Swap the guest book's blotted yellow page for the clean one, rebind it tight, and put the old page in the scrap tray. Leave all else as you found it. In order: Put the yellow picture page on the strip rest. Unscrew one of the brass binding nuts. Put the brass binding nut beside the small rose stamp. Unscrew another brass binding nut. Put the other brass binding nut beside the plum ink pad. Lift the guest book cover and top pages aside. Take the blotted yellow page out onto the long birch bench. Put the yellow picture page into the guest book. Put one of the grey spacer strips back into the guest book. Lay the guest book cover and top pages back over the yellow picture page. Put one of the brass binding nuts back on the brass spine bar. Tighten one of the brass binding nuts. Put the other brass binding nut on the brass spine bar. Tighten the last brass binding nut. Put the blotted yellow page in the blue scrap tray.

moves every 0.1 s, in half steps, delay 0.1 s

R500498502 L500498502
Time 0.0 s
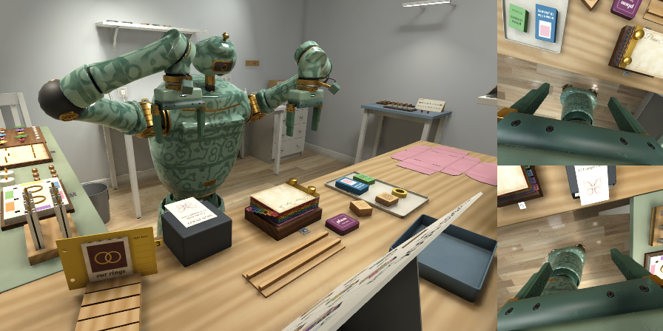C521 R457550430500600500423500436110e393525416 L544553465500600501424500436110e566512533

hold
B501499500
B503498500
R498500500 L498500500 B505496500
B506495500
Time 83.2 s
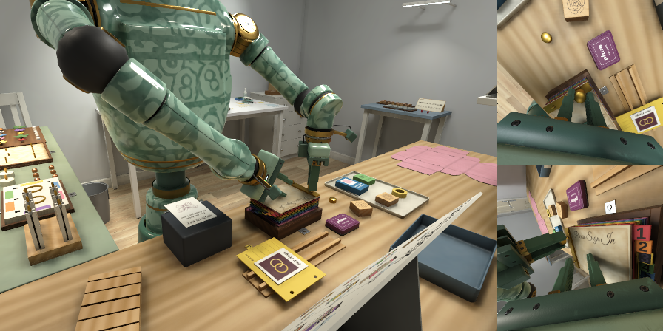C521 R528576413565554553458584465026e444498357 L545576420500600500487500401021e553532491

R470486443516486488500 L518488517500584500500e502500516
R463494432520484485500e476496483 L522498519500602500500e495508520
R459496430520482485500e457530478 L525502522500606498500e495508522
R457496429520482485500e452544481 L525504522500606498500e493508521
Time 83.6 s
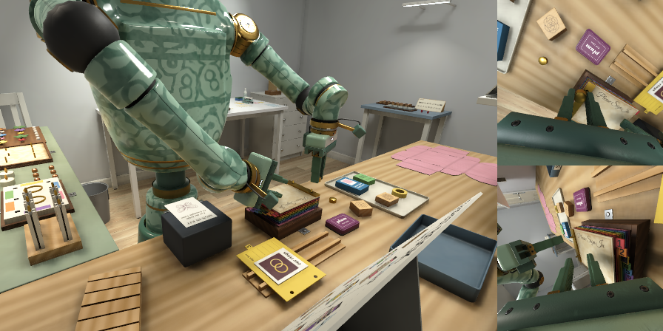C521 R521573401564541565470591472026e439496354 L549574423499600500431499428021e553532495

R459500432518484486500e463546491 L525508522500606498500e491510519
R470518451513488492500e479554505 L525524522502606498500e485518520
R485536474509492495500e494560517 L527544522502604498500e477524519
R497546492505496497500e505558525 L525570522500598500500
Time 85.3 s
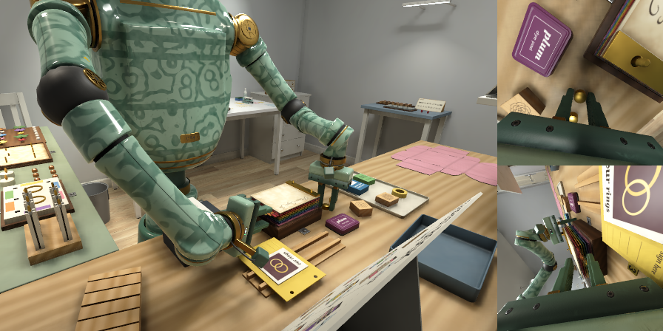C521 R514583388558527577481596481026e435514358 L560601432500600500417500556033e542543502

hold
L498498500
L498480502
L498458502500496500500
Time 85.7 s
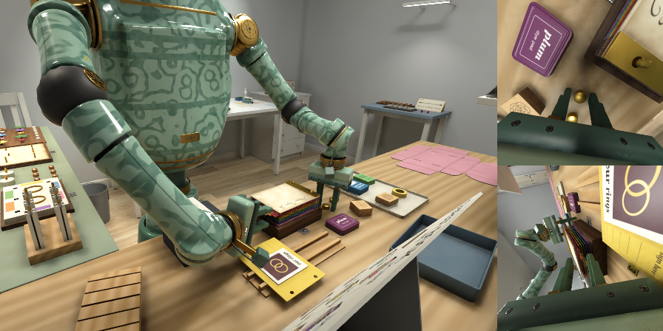C521 R514583388558527577481596481026e435514358 L560599432500600500417500556033e543542502

R500498500 L494446503500474500500
L489444507500448500500
L484440512500424500500
L482434514500406502500e518478513
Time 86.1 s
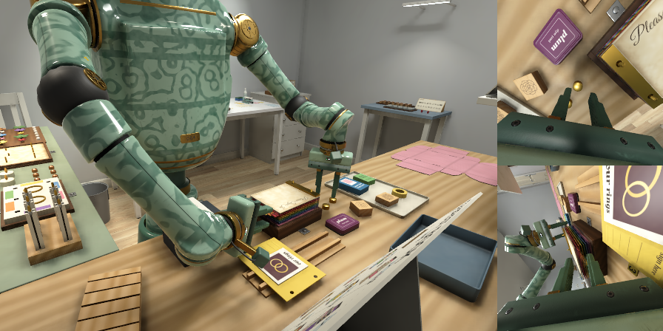C521 R514583388558527577481596481026e435514358 L558587433500600500403500523033e546539504

L480430515500398502500e526470514
L480432513500400502500e535460513
L482440514500410502500e537456511
L484448512500426502500e531460506
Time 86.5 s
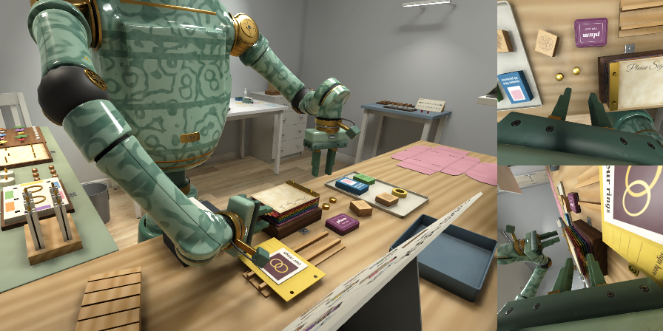C521 R514583388558527577481596481026e436514358 L554574435500600499409500459033e551533507

L489470507502456502500
L496490501502484500500
hold
hold
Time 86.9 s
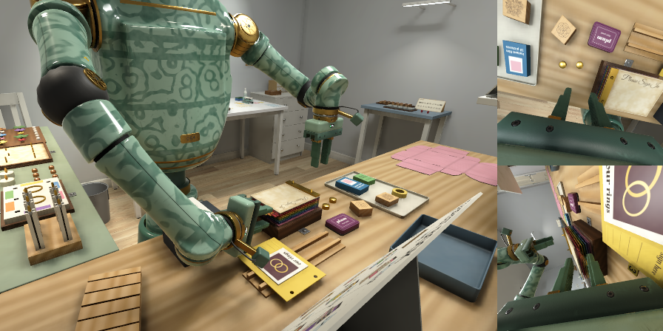C521 R514583388558527577481596481026e435514358 L553569436500600500423500436033e555528507

R507502511 L500500502
R513506522500502502500
R517506525
R515502522
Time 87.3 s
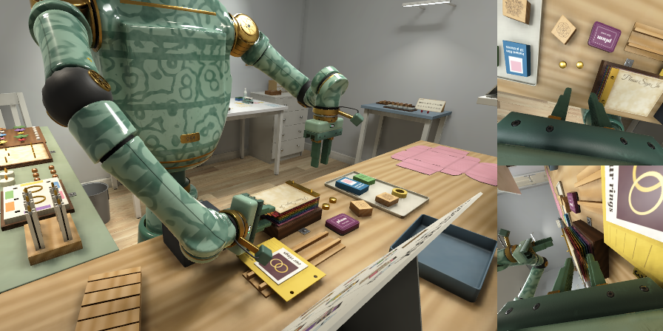C521 R516584391559527576480596481026e437514358 L553569437500600500423500436033e555528507

R510492516503500496500
R505480509505500495500
R502474502507500493500
R500470502509500493500
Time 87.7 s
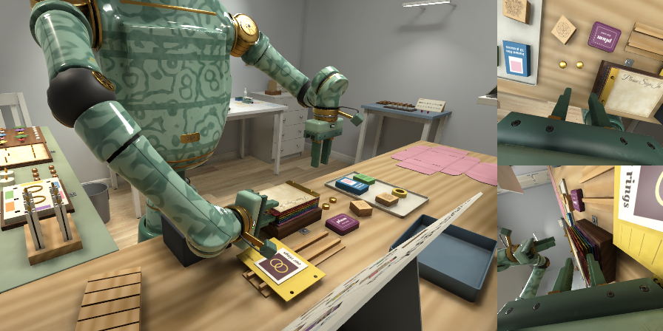C521 R518581394559523577483597484026e437515359 L553569437500600500423500436033e555528507

R503474505509500495500
R507480509507500495500
R514492518
R518500527
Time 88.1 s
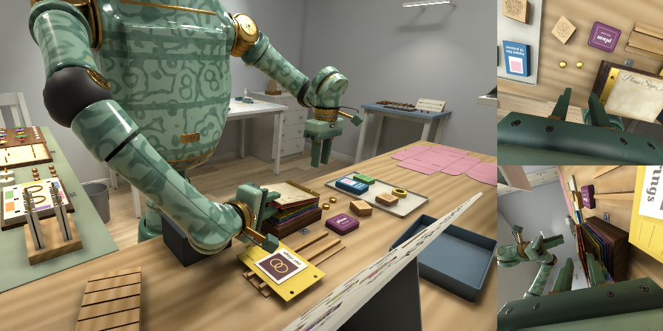C521 R519577395560517578486598488026e437514359 L553569437500600500423500436033e555528507

R520504529
R520504527
R523504525
R522504527
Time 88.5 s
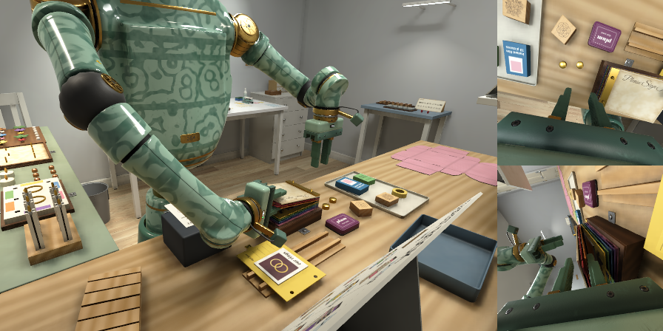C521 R524578402560517578487598489026e441517363 L553569437500600500423500436033e555528507

R520506529
R519506525
R512502516
hold
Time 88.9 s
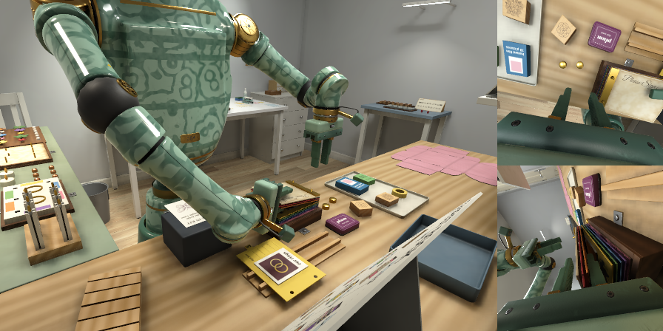C521 R528579407560517578487598489026e444518366 L553569437500600500423500436033e555528507

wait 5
R498500500
hold
hold
hold
R498498500500500500474
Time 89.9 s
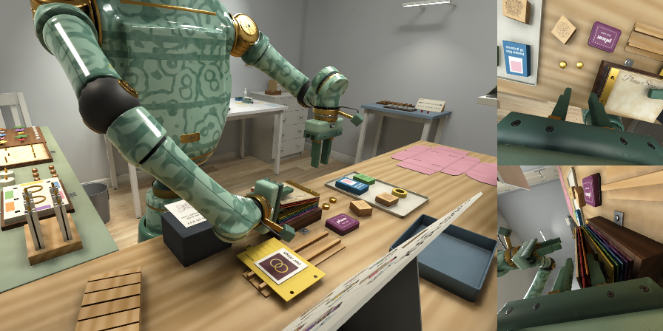C521 R528579407560517578487598489026e444519366 L553569437500600500423500436033e555528507

hold
R500498502
hold
hold
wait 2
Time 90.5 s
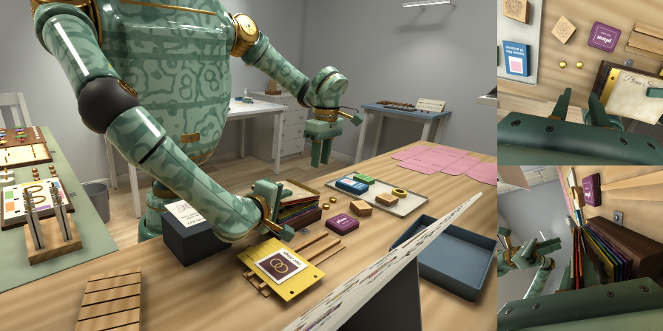C521 R528579406560517578487598488012e444518366 L553569437500600500423500436033e555528507

hold
hold
hold
hold
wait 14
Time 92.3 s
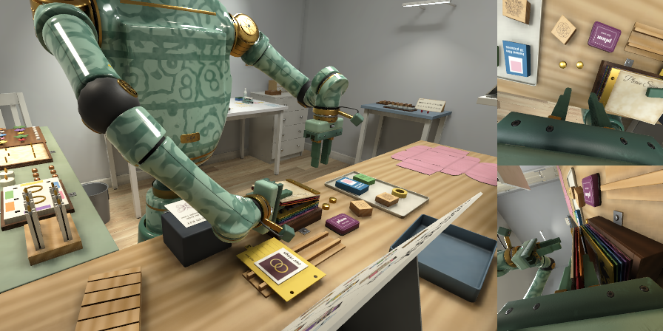C521 R528579406560517578486598488012e444518366 L553569437500600500423500436033e555528507

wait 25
R500496502502500498500
R500494500505500497500
R500492500507500493500
R498494500508502489500
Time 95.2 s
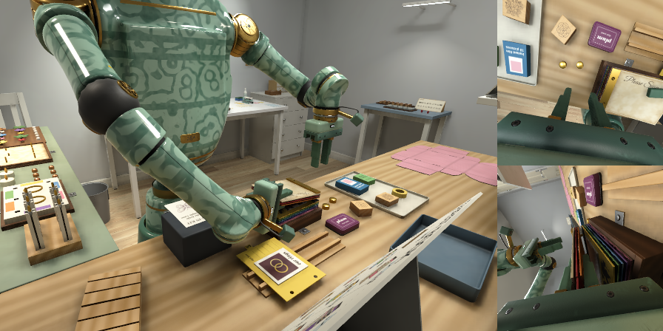C521 R528579406560514578489599491012e444520367 L553569437500600500423500436033e555528507

R498490500508502489500
R498484500507500493500
R498480500505500495500
R498476500505500495500
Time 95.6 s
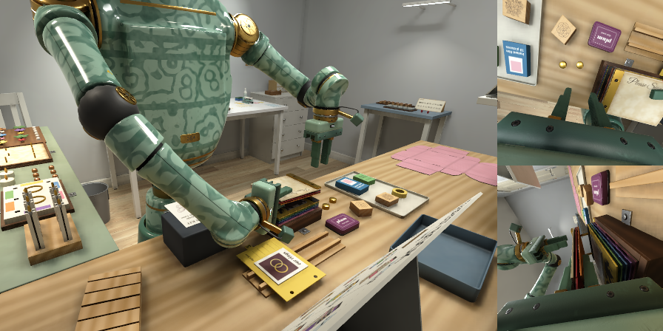C521 R528576406562507578495600495012e443521367 L553569437500600500423500436033e555528507

R496478497
R494480497503500496500
R491486495503500496500
R485492490
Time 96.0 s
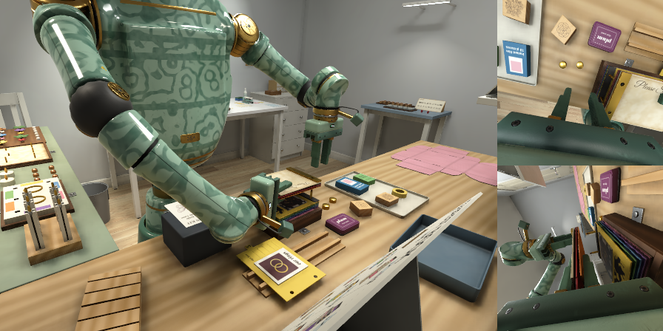C521 R527572406562504578497600497012e441520364 L553569437500600500423500436033e555528507

R485496490
hold
hold
hold
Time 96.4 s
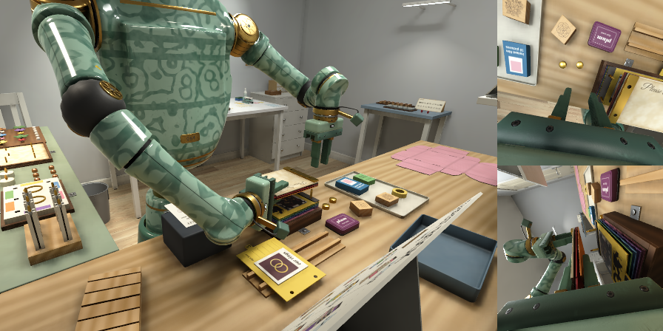C521 R525572404562504579497600497012e439519363 L553569437500600500423500436033e555528507

hold
hold
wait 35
R492492499 L500498500500500500540
R484486498 L500498500500500500540
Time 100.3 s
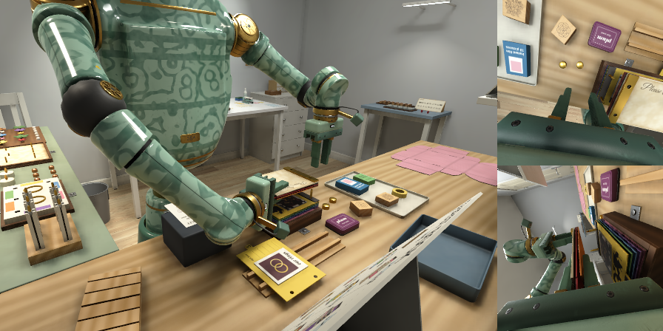C521 R524572404562504578497600497012e439519362 L553569437500600500423500436035e555528507

R480484497 L498498500500500500540
R480484499 L498500502500500500515
R482482500
R482484498
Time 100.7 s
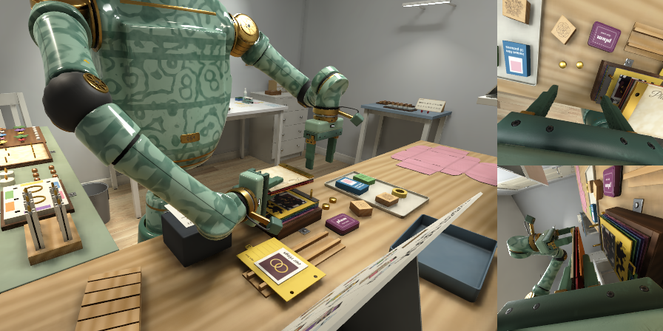C521 R521569404562504578497600497012e436516359 L553569437500600500423500436080e555528507

R482484500
R480484499
R480484499
R480484497
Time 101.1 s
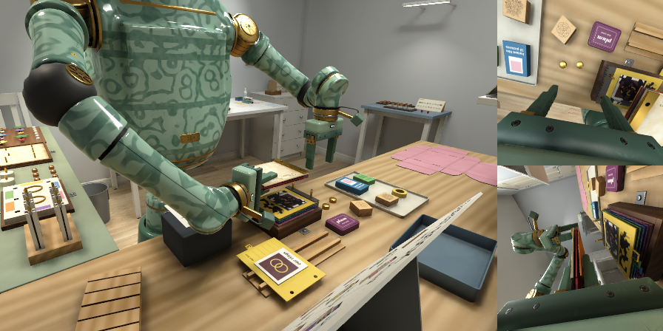C521 R516565403562504578497600497012e431512355 L553569437500600500423500436080e555528507

R480486497
R478488497
R478490499
R478492499
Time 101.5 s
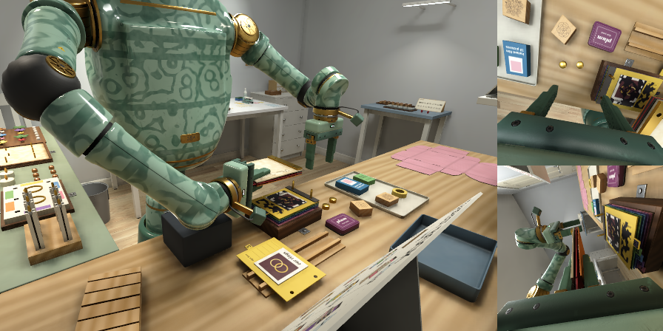C521 R513563402562504578497600497012e428510352 L553569437500600500423500436080e555528508

R478494497
R476494497
R476494499
R476496499
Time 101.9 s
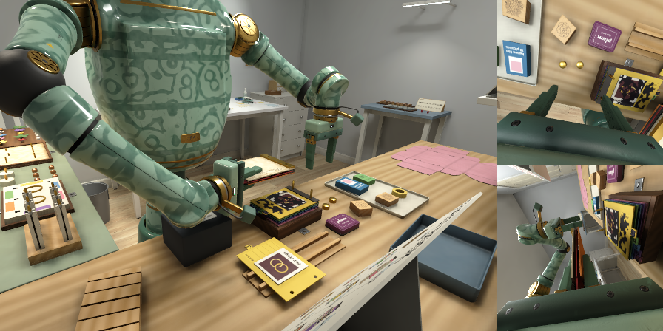C521 R507562402562504578497600497012e423509350 L553569437500600500423500436080e555528507

R476498497
R476498497
R478498499
R476498499
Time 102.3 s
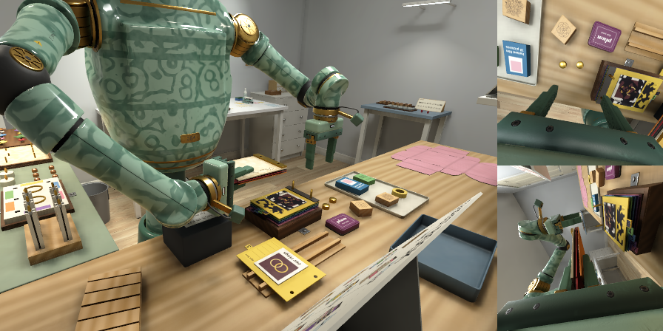C521 R502562401562504578497600497012e419508348 L553569437500600500423500436080e555528507

R476498499
R476498497
R478498497
R478496499
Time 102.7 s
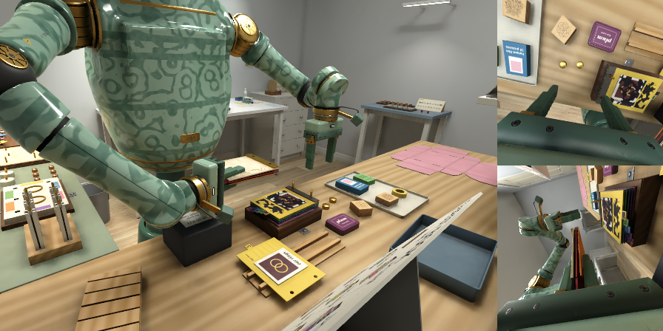C521 R497562400562504578497600497012e415507347 L553569437500600500423500436080e555528507

R476496499
R476498497 L496500497
R476498497 L484504486
R478498497 L469508474
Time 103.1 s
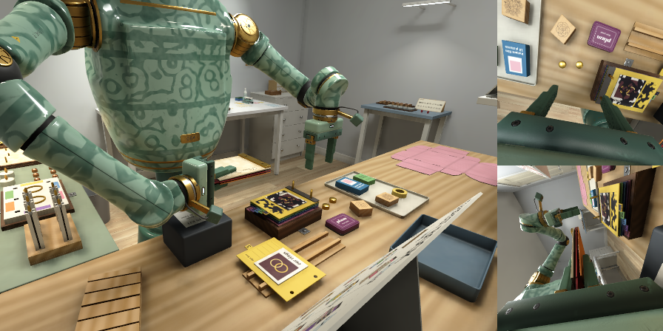C521 R492562400562504578497600497012e411506346 L551569435500600500423500436080e555528506

R476498497 L464510469
R476498499 L462512468
R476498499 L460512470e484520468
R478498499 L460512468e483522465
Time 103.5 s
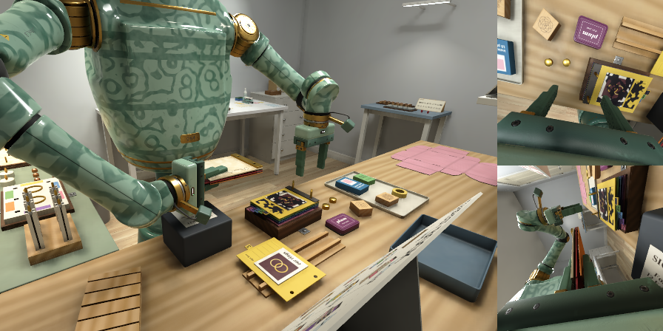C521 R487561399562504578497600497012e407505345 L543572428500600500423500436080e553532498

R478498499 L462512468e483518465
R476498497 L462512468e485516466
R476496497 L462510468e485516466
R476496499 L460512468498500502500
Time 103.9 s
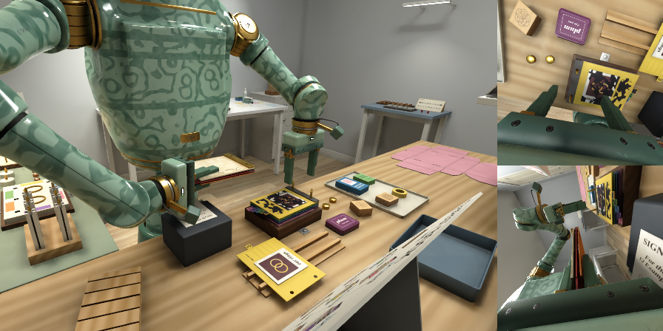C521 R482561399562504578497600497012e403504344 L535575421500600501423500436080e550535490

R476498499 L462512468
R478498499 L466510471
L478504483
R496498499
